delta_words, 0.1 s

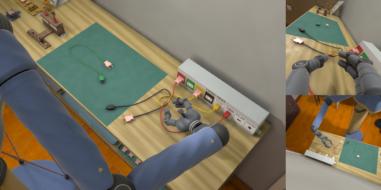R 133 1168 724, -40 49 77, 76 -29 58, 29, tips 0 -27 177, 15 24 178, -15 26 178. Base. Camera 1261, 0 83 56, 100 0 0

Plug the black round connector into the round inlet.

R left 30 up 1 away 7 ccw 10 tipleft 1 open 1t500499500i500500500m500500500 B500500500
